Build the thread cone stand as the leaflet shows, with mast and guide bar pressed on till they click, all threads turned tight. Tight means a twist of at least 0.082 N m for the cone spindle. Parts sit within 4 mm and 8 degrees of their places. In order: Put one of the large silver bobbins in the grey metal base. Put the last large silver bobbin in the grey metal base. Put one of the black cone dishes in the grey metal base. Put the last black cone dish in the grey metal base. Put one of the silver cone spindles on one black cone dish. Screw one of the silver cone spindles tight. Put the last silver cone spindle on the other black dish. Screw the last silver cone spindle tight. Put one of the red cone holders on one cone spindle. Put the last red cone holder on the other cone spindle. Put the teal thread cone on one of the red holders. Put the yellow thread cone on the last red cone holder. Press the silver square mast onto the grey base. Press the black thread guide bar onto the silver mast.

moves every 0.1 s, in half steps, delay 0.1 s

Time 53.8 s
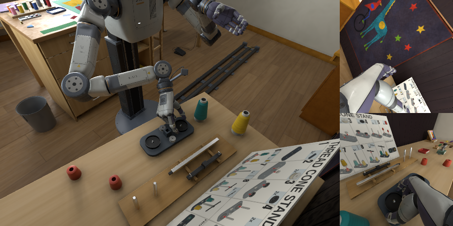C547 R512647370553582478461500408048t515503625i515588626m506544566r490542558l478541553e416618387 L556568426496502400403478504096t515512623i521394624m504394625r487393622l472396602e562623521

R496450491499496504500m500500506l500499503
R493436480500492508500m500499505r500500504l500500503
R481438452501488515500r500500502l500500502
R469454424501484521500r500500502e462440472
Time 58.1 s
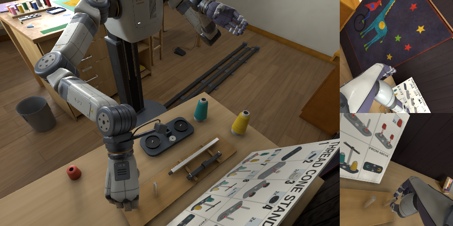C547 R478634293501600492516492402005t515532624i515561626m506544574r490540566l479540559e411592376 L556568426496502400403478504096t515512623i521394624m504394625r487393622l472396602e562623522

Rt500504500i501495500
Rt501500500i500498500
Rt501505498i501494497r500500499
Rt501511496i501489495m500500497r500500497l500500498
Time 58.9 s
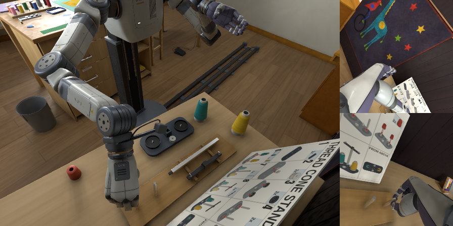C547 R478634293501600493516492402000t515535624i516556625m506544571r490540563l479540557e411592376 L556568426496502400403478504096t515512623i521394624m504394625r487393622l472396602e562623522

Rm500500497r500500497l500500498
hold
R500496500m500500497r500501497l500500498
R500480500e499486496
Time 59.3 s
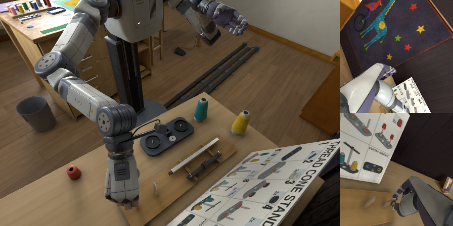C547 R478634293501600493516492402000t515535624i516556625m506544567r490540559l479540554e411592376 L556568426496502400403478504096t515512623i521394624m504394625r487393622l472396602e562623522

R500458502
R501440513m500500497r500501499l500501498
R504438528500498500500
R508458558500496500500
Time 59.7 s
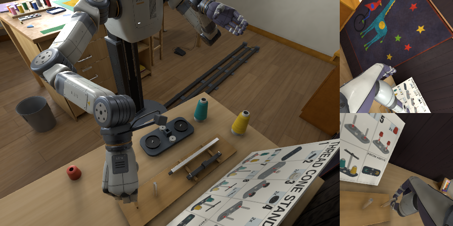C547 R478625294501600492516492402000t515535624i516556625m506544564r490541557l478541552e410589376 L556568426496502400403478504096t515512623i521394624m504394625r487393622l472396602e562623522

R511486587502494500500m500501499r499501499l500501500
R515508607502492500500
R516512611500490500500
R516516611500490500500
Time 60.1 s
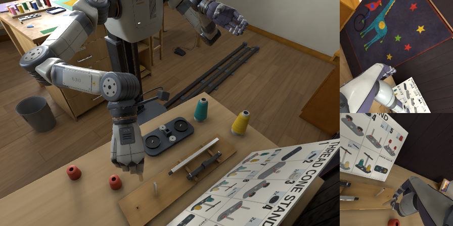C547 R481623312502600492520492402001t515535624i516556625m506545563r490542556l478542551e402588377 L556568426496502400403478504096t515512623i521394624m504394625r487393622l472396602e562623522

R516516611502492500500
R516516609502492500500e478496507
R515514605502494500500e484494504
R512512592502494500500
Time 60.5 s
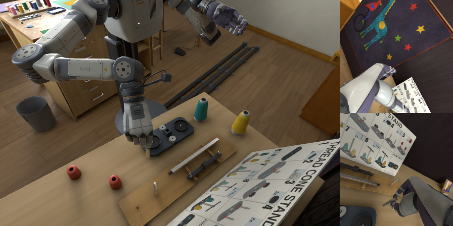C547 R484626334502600492526492404001t515535624i516556625m506545563r490542556l478542551e396588379 L556568426496502400403478504096t515512623i521394624m504394625r487393622l472396602e562623522

R512510577
R509510556
R505506538502498500500
R504502517
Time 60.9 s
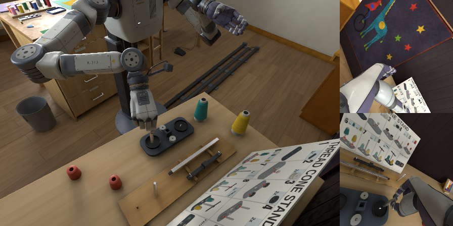C547 R486627348502600493528492404001t515535624i516556625m506545563r490542556l478542551e394588380 L556568426496502400403478504096t515512623i521394624m504394625r487393622l472396602e562623522

R501502506
hold
R500500500
hold
R500500498500500498500
R499504498501500496500
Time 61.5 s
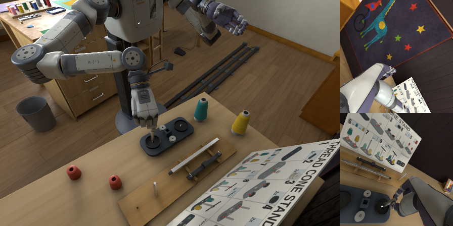C547 R486628349502600493529493404001t515535624i516556625m506545563r490542556l478542551e395588380 L556568426496502400403478504096t515512623i521394624m504394625r487393622l472396602e562623522

R499508498
R498508500
R500510500
R500510500
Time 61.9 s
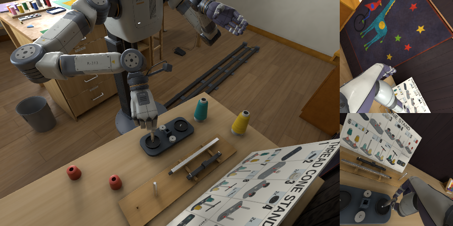C547 R486629349504600494529493404001t515535624i516556625m506545563r490542556l478542551e394588380 L556568426496502400403478504096t515512623i521394624m504394625r487393622l472396602e562623522

R500510500
R500508500
R500506500
hold
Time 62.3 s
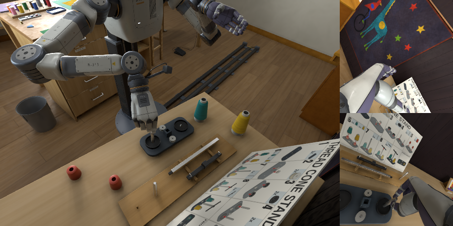C547 R486631349504600493528493404001t515535624i516556625m506545563r490542556l478542551e394588381 L556568426496502400403478504096t515512623i521394624m504394625r487393622l472396602e562623522

hold
Rt501505498i501495498m500500501r500500501l500500501
Rt500496500i500504500m500500502r500499502
Rt498495500i501504500m500500503r500499503l500499502
Rt495497500i505503500l501499502
Rt491501500i508499500m500500502r500500502
Rt490505500i509496500m500499502l501500502
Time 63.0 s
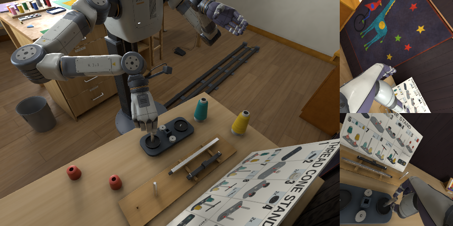C547 R486631349503600494528493404007t513531624i518560625m506545566r490541559l478541553e394589381 L556568426496502400403478504096t515512623i521394624m504394625r487393622l472396602e562623522

Rt494506500i506494500r500500501
Rt501508500i500493499r500500501
Rt507510499i495490497m500500501r500500501
Rt510511498i495489496
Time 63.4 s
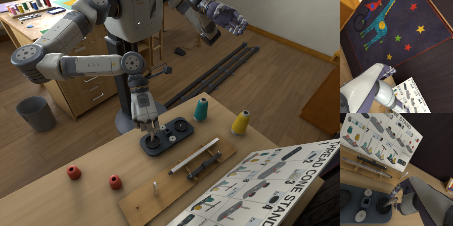C547 R486631349504600494528493404000t504537624i527554625m506544567r490541561l478541555e394589381 L556568426496502400403478504096t515512623i521394624m504394625r487393622l472396602e562623522

Rt510506499i496493498l500500501
Rm500500501r500500501
Rt510506498
Rt509508497i497491496
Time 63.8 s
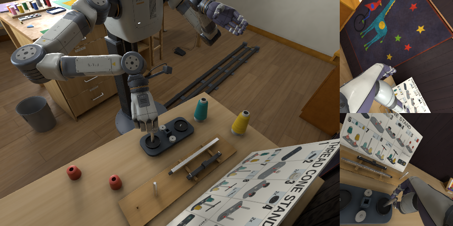C547 R486631349504600494529493404000t508538624i523554626m506544568r490541562l478541556e394589381 L556568426496502400403478504096t515512623i521394624m504394625r487393622l472396602e562623522

Rt509509497
Rt509510496i497490495
R500500500t509511496
Ri498489496
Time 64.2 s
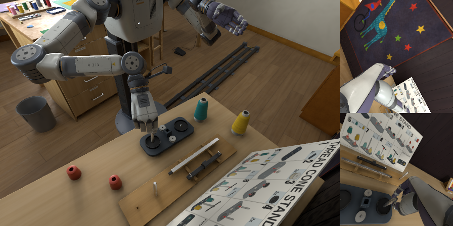C547 R486631349504600494529493404000t510536624i520555626m506544569r490541562l478541556e394589381 L556568426496502400403478504096t515512623i521394624m504394625r487393622l472396602e562623522

hold
Rt504499500i499501500
Rt502496500i499504500
Rt501496500i499505500
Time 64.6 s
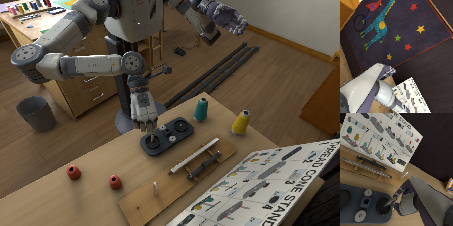C547 R486631349504600494528493404001t514534624i516556626m506544569r490541562l478541556e393589381 L555568426496502400403478504096t515512623i521394624m504394625r487393622l472396602e562623522

Rt498498500i503503500
Rt492501500i507500500
Rt489504500i510496500
Rt491506499i509495499
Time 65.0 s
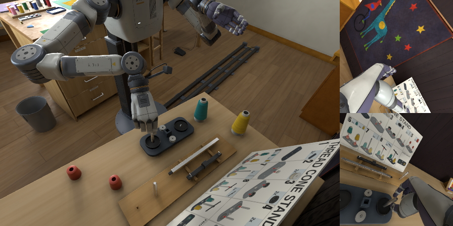C547 R486631349504600494529493404006t512531624i519560626m506544569r490541562l478541556e394589381 L556568426496502400403478504096t515512623i521394624m504394625r487393622l472396602e562623522

Rt497507499i503494499
Rt505509499i497491498
Rt509510499i494488497
Rt510506500i495492498
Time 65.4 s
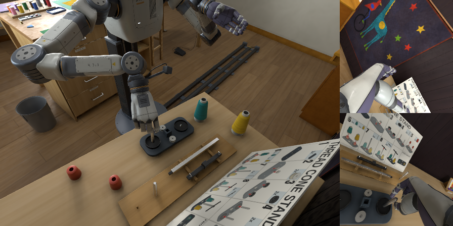C547 R486631349504600494529493404000t505539624i526553625m506544569r490541562l478541556e394589381 L556568426496502400403478504096t515512623i521394624m504394625r487393622l472396602e562623522

Rt510506499
Ri497493497m500500501
Rt510508497
Ri497492496
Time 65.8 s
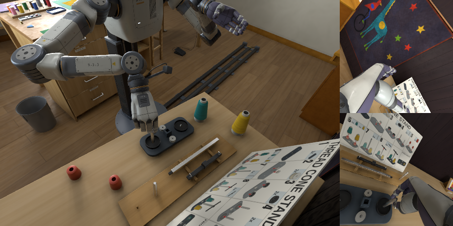C547 R486631349504600494529493404000t507538624i522553626m506544569r490541562l478541556e394589381 L556568426496502400403478504096t515512623i521394624m504394625r487393622l472396602e562623522

Rt510509497i497491496
Rt510510496i498490495
Rt509511496i499489496
Rt508512496
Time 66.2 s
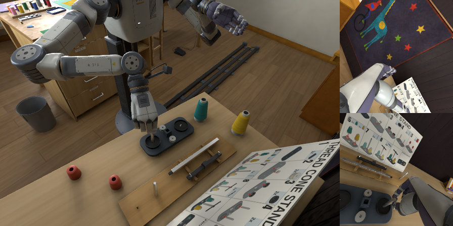C547 R486631349504600494528493404000t511536624i518556626m506544570r490541562l478541556e393589381 L556568426496502400403478504096t515512623i521394624m504394625r487393622l472396602e562623522

Rt504500500i499500500
Rt502497500i499503500
Rt502496499i499504499
Rt500497499i501503499
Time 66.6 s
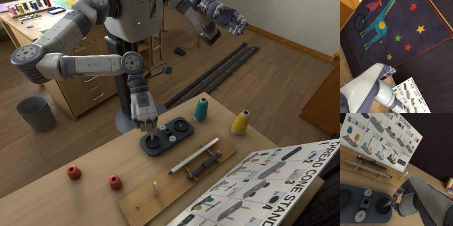C547 R486631349504600494529493404003t514533624i516558626m506544570r490541562l478541556e393589381 L556568426496502400403478504096t515512623i521394624m504394625r487393622l472396602e562623522

Rt494499500i505501500
Rt490502500i509498500
Rt490505500i510495500
Rt495507500i506494500
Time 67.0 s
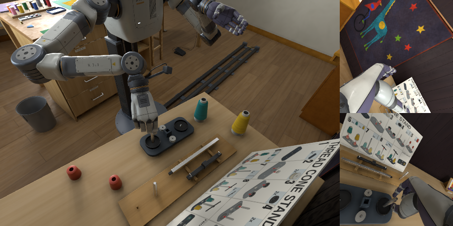C547 R486631349504600494529493404004t508532624i523559625m506544570r490541562l478541556e394589381 L556568426496502400403478504096t515512623i521394624m504394625r487393622l472396602e562623522

Rt501508500i499493499
Rt508510499i495490497
Rt509510498i494489496
Rt510506499i496493498
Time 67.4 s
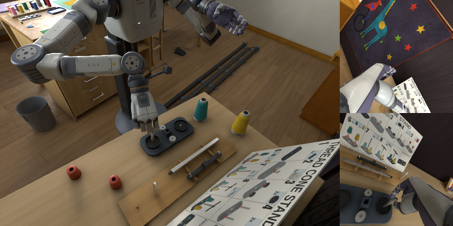C547 R486631349504600494528493404000t506539624i525552625m506544570r490541562l478541556e394589381 L556568426496502400403478504096t515512623i521394624m504394625r487393622l472396602e562623522

Rt510506499
Rt510507498
R500502500i497492496
Rt509509496i497491495
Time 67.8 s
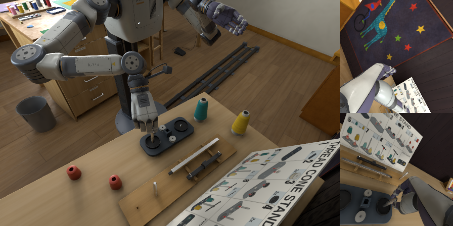C547 R486631349504600494528493404000t509537624i522554626m506544570r490541562l478541556e394589381 L556568426496502400403478504096t515512623i521394624m504394625r487393622l472396602e562623522

Rt509510496i497490495
Rt509511496
Ri499489496
hold
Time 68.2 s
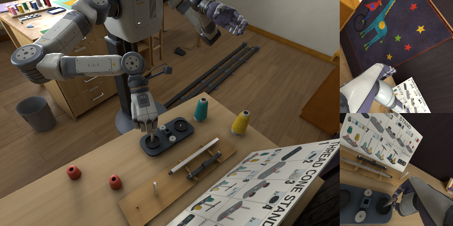C547 R486631349504600494528493404000t512535624i518555625m506544570r490541562l478541556e394589381 L556568426496502400403478504096t515512623i521394624m504394625r487393622l472396602e562623522

Rt503499500i498502500
Rt503496500i499505500
Rt501496500
Rt497498500i504502500
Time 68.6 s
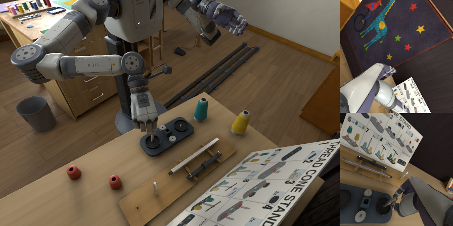C547 R486631349504600494529493404004t515533624i516558625m506544570r490541562l478541556e394589381 L556568426496502400403478504096t515512623i521394624m504394625r487393622l472396602e562623522

Rt492501500i508499500
Rt489505500i510496500
Rt492506500i507494500
Rt499507499i502493499
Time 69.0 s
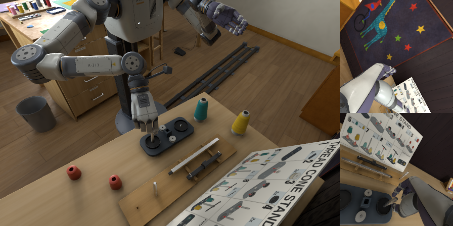C547 R486631349504600494529493404004t507532624i524559626m506544570r490541562l478541556e394589381 L556568426496502400403478504096t515512623i521394624m504394625r487393622l472396602e562623522

Rt506509499i497491498
Rt509511498i494489496
Rt510507499i496493497
hold
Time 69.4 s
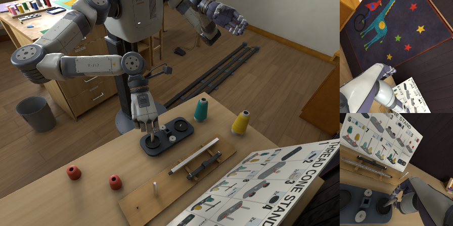C547 R486631349504600494529493404000t507539624i524552625m506544570r490541562l478541556e394589381 L556568426496502400403478504096t515512623i521394624m504394625r487393622l472396602e562623522

Rt510507498i497493497
hold
Rt510508497i496492496
Rt510510497
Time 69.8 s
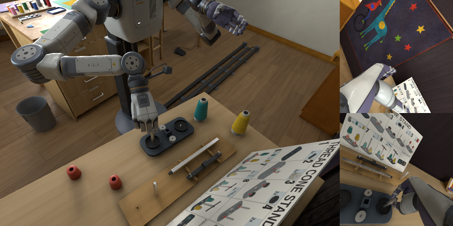C547 R486631349504600494529493404000t508537624i522554625m506544570r490541562l478541556e394589381 L556568426496502400403478504096t515512623i521394624m504394625r487393622l472396602e562623522

Rt510511496i498490496
Ri498489496
Ri499489496
Rt504499500i499501500
